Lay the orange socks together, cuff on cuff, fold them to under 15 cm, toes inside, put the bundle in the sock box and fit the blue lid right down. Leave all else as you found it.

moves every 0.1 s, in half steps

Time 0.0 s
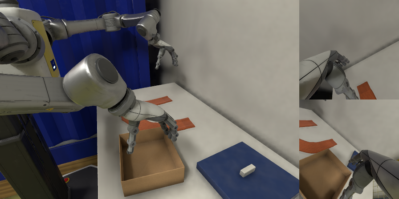C527 R496573326500600500590500543104t509490633i525612635m507613635r489613631e417494252 L521555456500600500410500457104t509510633i525388635m506387635r489387631e439495510

R497498501 L497498501
R497492501 L497492501
R497480501e504480500 L497480501e502484496
R497462501e504466500 L497462501e501468498
R496448503e504452500 L496448500e501454498
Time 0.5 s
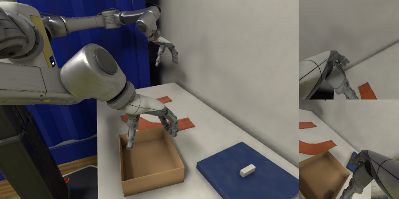C527 R496568326500600500590500543104t509490633i525612635m507613635r489613631e417490251 L522549456500600500410500457104t509510633i525388635m506387635r489387631e439491510

R495444502e502452501 L495446502e501452498
R496450500e504454502 L496450503e502456496
R498456499e506456501 L497456501e502460496
R498458499e506456501 L497458501e502460496
R497462501e508458502 L497462501e502462496
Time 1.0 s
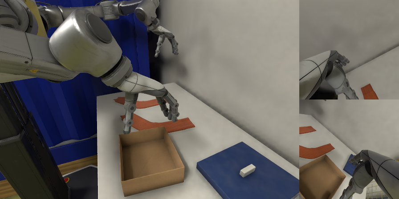C527 R496556326500600500590500543104t509490633i525612635m507613635r489613631e416478251 L522537456500600500410500457104t509510633i525388635m506387635r489387631e439479510

R497474501e511468501 L497474501e504472497
hold
hold
hold
hold
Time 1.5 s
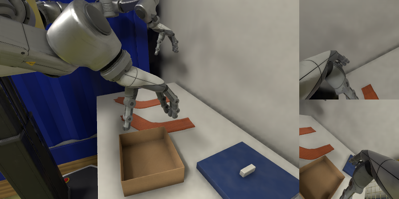C527 R496554325500600500590500543104t509490633i525612635m507613635r489613631e417474251 L522535456500600500410500457104t509510633i525388635m506387635r489387631e440475510

hold
hold
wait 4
B497498502
B487492507
B474485515
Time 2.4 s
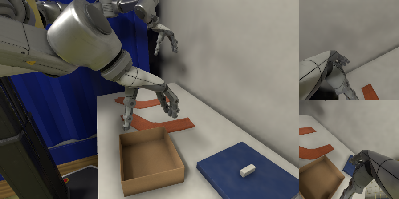C527 R496554325500600499590501544104t509490633i525612635m507613635r489613631e417475250 L520536456499600500410499456104t509510633i525388635m506387635r489387631e437475509

B463478522
B458475524
R493496496 B460475523
B469481518
B482489511
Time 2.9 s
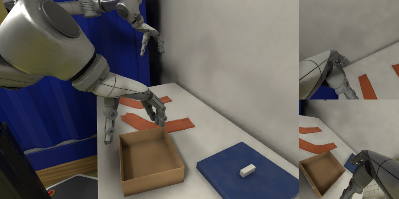C527 R487553315500600500586500551104t509490633i525612635m507613635r489613631e416474235 L502534447500600501414501450104t509510633i525388635m506387635r489387631e416475495

hold
hold
hold
hold
hold
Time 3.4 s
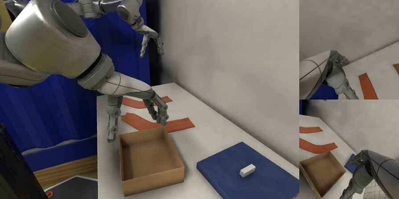C527 R488554316500600499586501552104t509490633i525612635m507613635r489613631e416474234 L501536449500600500414499448104t509510633i525388635m506387635r489387631e414475494

hold
hold
hold
hold
hold
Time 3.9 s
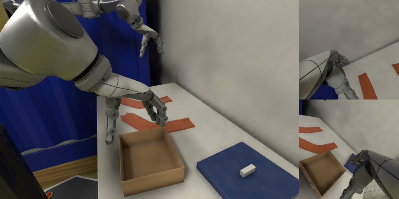C527 R488554316500600500586500552104t509490633i525612635m507613635r489613631e416474234 L501535448500600500414500448104t509510633i525388635m506387635r489387631e414475494

L495498497
L493504488496500500500
L487522467481500502500e504514497
L478544440464500505500e502528501
L468558411445498508500e498544504
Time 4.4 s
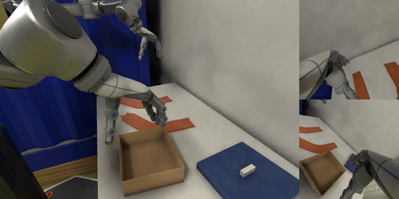C527 R488554315500600500586500552104t509490633i525612635m507613635r489613631e416475234 L499540440498599487414492449104t509510633i525388635m506387635r489387631e414478494

L457562380425492512500e496562504
L447554358409482517500e489574508
L446534348395472524500e489578504
L452510354384460532500e482588505
L469486373379446543500e476598504
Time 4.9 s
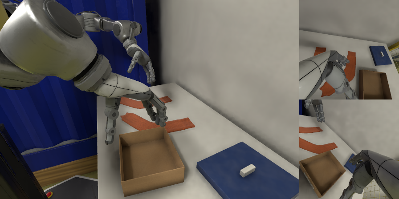C527 R488554315500600500586500552104t509490633i525612635m507613635r489613631e416474234 L488550401495556417430439463104t509510633i525388635m506387635r489387631e412495495

L490472408377434551500e470602501
L514472449380424557500e465602498
L537488494388418563500e460602496
L547516528396416567500e457600492
L545546553409416567500
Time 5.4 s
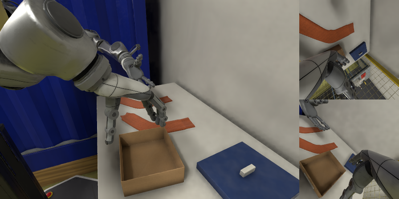C527 R488554315500600500586500552104t509490633i525612635m507613635r489613631e416474234 L496543390554472420482404522104t509510633i525388635m506387635r489387631e404519495

L535574569423422565500
L523588571438430558500
L509588563451440549500e470554488
L498576548465454539500e477542488
L493556532478468527500
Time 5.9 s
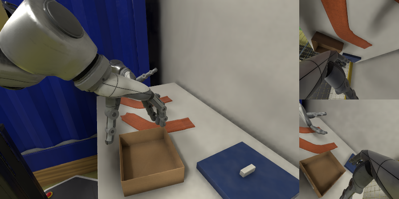C527 R488554315500600500586500552104t509490633i525612635m507613635r489613631e416474234 L504564408596482480500424565104t509510633i525388635m506387635r489387631e395534492

L494526517489484513500
L495508506497494505500
hold
hold
hold
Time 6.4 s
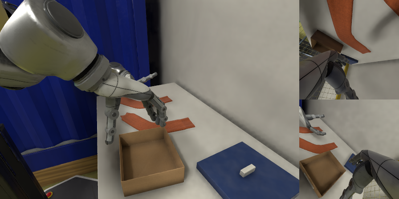C527 R488554315500600500586500552104t509490633i525612635m507613635r489613631e416474234 L503568411598488488499427568104t509510633i525388635m506387635r489387631e394535492

hold
hold
L496496500
L494496499
L496496500
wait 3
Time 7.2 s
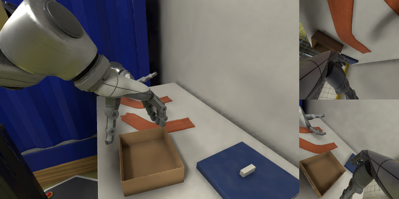C527 R488554315500600500586500552104t509490633i525612635m507613635r489613631e416474234 L503567411598488487500427568104t509510633i525388635m506387635r489387631e394535492

L498494504496496500500
L504484511487490503500
L510472525477478506500e486524493
L516462544463464511500e477536488
L517460564450454515500e468546484
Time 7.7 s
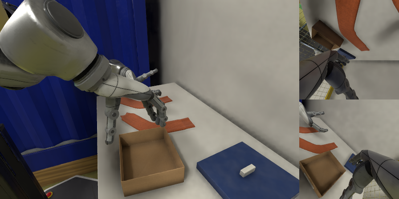C527 R488554315500600500586500552104t509490633i525612635m507613635r489613631e416475234 L506563417600492504492438578104t509510633i525388635m506387635r489387631e391539491

L511462586440444522500e459554480
L496476607432436529500e450562475
L477492627424432536500e443566472
L457512637421430542500e437564469
L432530638423430547500e435562465
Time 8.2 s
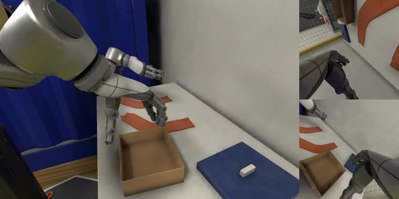C527 R488554315500600500586500552104t509490633i525612635m507613635r489613631e416474234 L502561447579537548453486587104t509510633i525388635m506387635r489387631e378553486

L406542627424436550500e434560463
L383548610425442552500e432556462
L369548589430450550500e434548463
L362542568439460548500e437542465
L361534552445468544500e441534466
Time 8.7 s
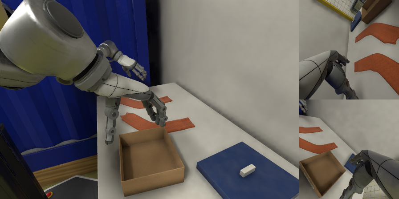C527 R488554315500600500586500552104t509490633i525612635m507613635r489613631e416474234 L470575473528591531419506558104t509510633i525388635m506387635r489387631e359567478

L372526537453474537500e448526470
L387518526462480532500e456520476
L406512518472486526500e467516481
L431506513480492519500e478510487
L459502506488496512500
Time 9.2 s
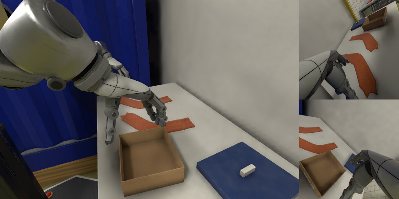C527 R488554315500600500586500552104t509490633i525612635m507613635r489613631e417474234 L442580478502600502410501543104t509510633i525388635m506387635r489387631e347572471

hold
L493500501
hold
hold
R505520513t500501500i500499500m500498500r500498500e521528503 Lt500498500i500502500m500502500r500502500
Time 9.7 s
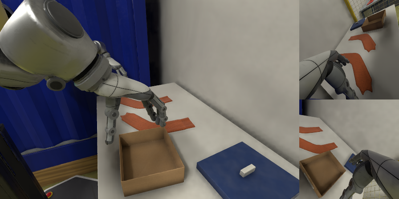C527 R488554316500600500586500552104t509490633i525612635m507613635r489613631e417474234 L440580478500600500410500543104t509510633i525388635m506387635r489387631e347572471

R514544527t501505501i500495501m500495500r500495500e543548508 Lt501495501i500505501m500505500r500505500
R521556535t501508500i500492500m500492500r500492500 Lt501492500i500508500m500508500r500508500
R522558537t502510500i500490500m500490500r500490500 Lt501491500i500509500m500510500r500510500
R522558542t502510500i500490500m500489500r500490500 Lt502490500i500510500m500511500r500510500
R521552548t502510500i500491500m500489500r500490500 Lt502490500i500510500m500511500r500511500
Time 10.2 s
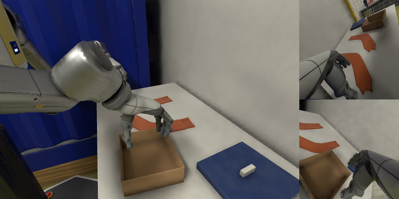C527 R494570325500600499586501552079t511503634i525598636m506599635r489599631e431486239 L440580478500600500410500543079t511497634i525402636m506401635r489401631e347572471

R520544554t502510500i500490500m500489500r500490500 Lt502490500i500510500m500511500r500511500
R521538562t502510500i500490500m500490500r500489500 L497500501t502490500i500510500m500510500r500511500
R519530570503498499500t502510500i500489500m500490500r500489500 Lt502489500i500510500m500510500r500510500
R520522577t502511501i500489500m500490500r500489500 Lt502489500i500511500m500511500r500510500
R523516589t502510501i500489500m500489500r500489500 Lt502490500i500511500m500511500r500510500
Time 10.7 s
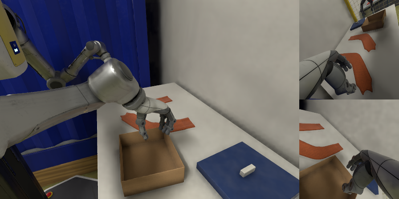C527 R500579343500600500585500552046t513520634i525581636m506582635r489582631e443509248 L440580478500600500410500543045t514480634i525419636m506419635r489418631e347572471

R525512599t501509500i500495500m500493500r500495500 Lt501491501i500505500m500505500r500505500
R524508605t500503500i500495500m500495500r500495500 L497500501t500498500i500505500m500505500r500505500
R524502605t501504500i500496500m500496500r500496500 Lt500498500i500504500m500504500r500504500
R523498607501498498500t500506499i500495499m500498499r500497500 Lt500498500i500502500m500501500
R521498606t500501500i500499500m500499500 L497500501500498500500t501488498i500506499m500502499
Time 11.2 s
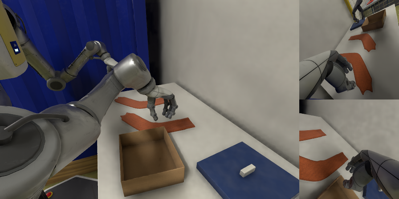C527 R507581371500600500585500553029t515529634i525573635m506574635r489574631e458531270 L440580478500600500410500543032t515473634i525426636m506425635r489425631e347572471

R521498606t500500499 Lt500499500i500501500m500501500
R524496605t500499500 L498500499t500501500
R524496605e549526604 Li500498500
R523496607e543520606
R521496606
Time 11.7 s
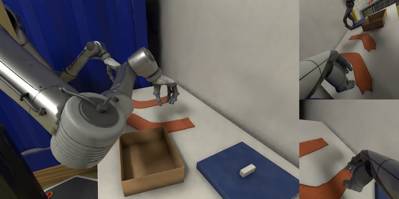C527 R513581399500600500585500553030t515528634i525574636m506574635r489574631e470540297 L441580478500600500409500542029t515472634i525427635m506426635r489426631e347573471

R522496605
R522498605501498498500 L496500498
R525496604
R525498604 L498500499
R524498605
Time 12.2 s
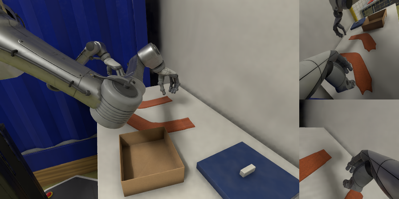C527 R520581428499600499585501553030t515528634i525574636m506574635r489574631e476542326 L440581478500600500409500542029t515472634i525427635m506426635r489426631e347572471

R522500605501500498500 L498502499
R520504604e505480607 L498506499
R515514601e497482606 L498518499
R507526599e486488605 L498528499
R495544591 L498544499
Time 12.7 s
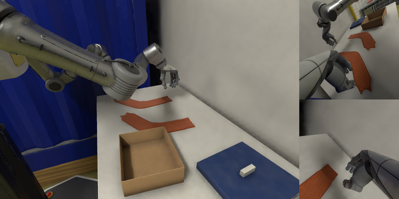C527 R524585456499600499584501554030t515528634i525574636m506574635r489574631e476538354 L441586478500600500409500542029t515472634i525427635m506426635r489426631e345573470

R487556581 L498556499
R483558565 L497556496
R483550547e471496559 L497546496
R490528524e487492531 L499526497
L499508497
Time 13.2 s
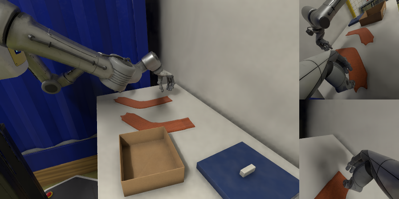C527 R520597469500600499585500553030t515528634i525574636m506574635r489574631e469537372 L440597478500600500409500542029t515472634i525427635m506426635r489426631e341575466

hold
hold
hold
hold
R497498496 L501498498
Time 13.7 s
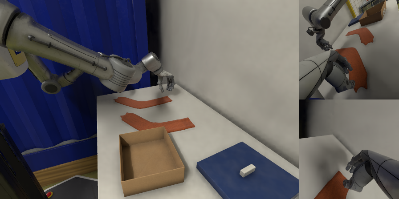C527 R520597469500600500585500553030t515528634i525574636m506574635r489574631e469537372 L440597478500600500409500542029t515472634i525427635m506426635r489426631e341575466

R498496495 L502498496
hold
R498498495
hold
hold
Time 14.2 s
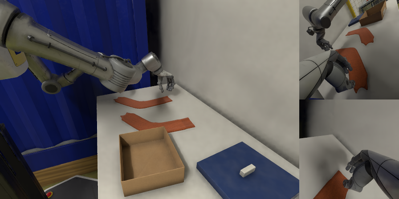C527 R520597469500600500585500553030t515528634i525574636m506574635r489574631e469538371 L441597478500600500409500542029t515472634i525427635m506426635r489426631e341575466

R499524497 L499524497
R498550495 L499550497e495508482
R498556495 L497556496
R500542496 L499544497
R497534496 L499534497
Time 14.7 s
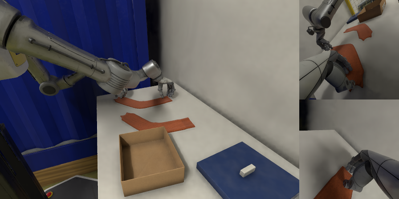C527 R520608468500600500585500553030t515528634i525574636m506574635r489574631e465540373 L441609478499600500409500542029t515472634i525427635m506426635r489426631e340576463

R497528496t500501500i500497500m500498500r500498500 L499528497t500499500i500501500m500502500r500502500
R496516496t501504500i500494500m500495500r500495500 L500516496t501496500i500504500m500505500r500505500
R494504495i500494500m500495500r500495500 L503506495r500505500
R494504495t501504500i500494500m500495500r500495500 L503506495t501496500i500503500m500504500r500505500
R494504495i500494500m500495500r500495500 L503506495t500497500i500503500m500504500r500505500
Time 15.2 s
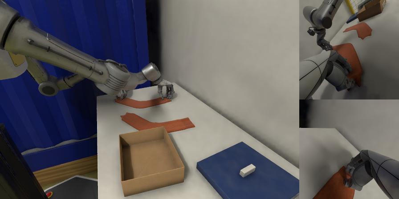C527 R520611468501600500585499553019t516532634i525566636m506568635r489568631e464542374 L442611477500600500409500542019t516468634i524432635m506433635r489432631e340577462

R491504496t500503500i500494500m500495500r500495500 L503506495t500497501i500503501m500504501r500505500
R491504496t500503500i500494499m500495500r500495500 L503506495t500497501m500504501r500505500
R492504494t500503500i500494499m500495500r500495500 L503506495t501496500i501503500m500504500r500505500
R492504494t500503500i500495500m500496500r500495500 L504506493t501494499i501504500m500505500r500505500
R494504495t500503501m500496501r500495500 L504506493t501493499m500505500r500505500
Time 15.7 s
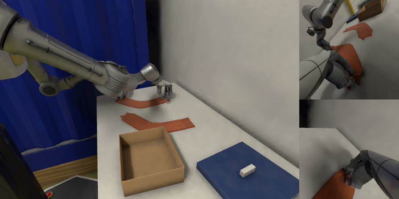C527 R518611467500600500585500553006t516537634i525557635m506560635r489560632e464543372 L443611476500600500409500542007t516463634i525439635m506440635r489440631e341577462

R494504495i500496500m500496500r500495500 L503506495t501495500i500503501m500504501r500505500
R492504494t501504500i500495500m500495500r500495500 L503506495i500502501m500504501r500505500
R492504494t501505500i500495499m500495500r500494500 L503506495t501496501i500503501m500504501r500505500
Rt501505500m500495500 Lt501495500i500503501m500504500r500505500
R496500496t501503500i500498500m500497500 L499502497t500498499i500504500m500504500
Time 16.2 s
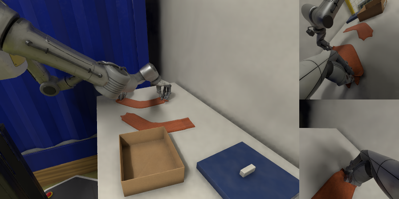C527 R517611467500600500585500553000t517539635i526555636m507555636r489552632e464544371 L444611475500600500409500542000t517460636i525445636m506446636r489448632e342577461

R492474498t502516495i497491497m500495498 L504478497t501494498i500502499m500501499
R487444498t504530487i495483492m499491494e521486486 L508446497t502480493i498508496m500505497
R483416498t505540480i494478489m499487493e527478482 L513416495t504467487i497514493m500508495
R481402497t505539480e527476486 L516402495t506458480i496519490m499511494
R480396499t505537481e526472493 L516398495t506459480
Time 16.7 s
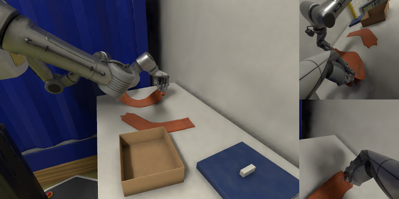C527 R513593467501600500585499553000t517542634i525554636m509554636r489552632e469541367 L447593475500600500409500542000t517456635i526446636m505446636r489449632e347575465

R479394501t505537481e525468499 L519396498t505461480m499513494
R477392502t505537481e524466505 L521392497t505463481i494522489e565476527
R478394500t505537481e522466509 L520396496t505464481m502511494e567474527
R479406501t505537481e519468512 L518410495t504465481
R485426499t505537481e514472512 L513428495t504467482i493523489e541472534
